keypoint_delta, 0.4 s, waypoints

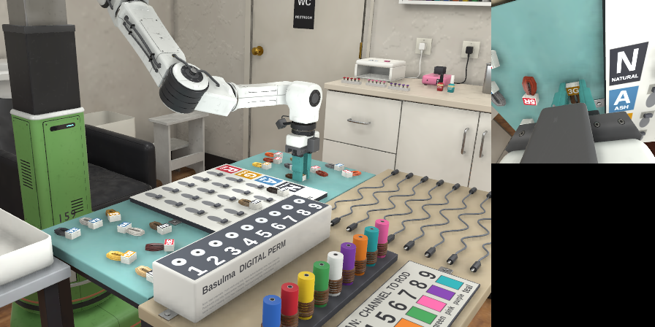R 164 479 1362, 1 100 0, -65 0 -76, 24. Base. Camera 494, 1 31 95, 100 -2 0

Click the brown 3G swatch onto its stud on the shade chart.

R476457493485499481516499518 B500500500
